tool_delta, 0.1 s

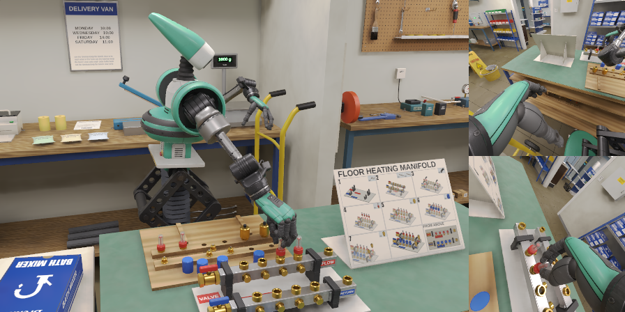R 129 576 1030, 0 100 0, 88 0 -48, 8, tips 14 35 124, 24 58 126, 6 59 126, -10 40 66, -22 39 59. L 97 461 1846, -25 84 -47, -86 3 52, 96, tips 15 12 123, 21 -106 124, 4 -106 125, -13 -107 122, -28 -104 102. Base. Camera 724, 0 31 95, 100 -1 0

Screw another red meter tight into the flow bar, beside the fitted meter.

R500500500501500550492t501508497i499494498m499494497r500500497l501501497 L500500500 B500500500
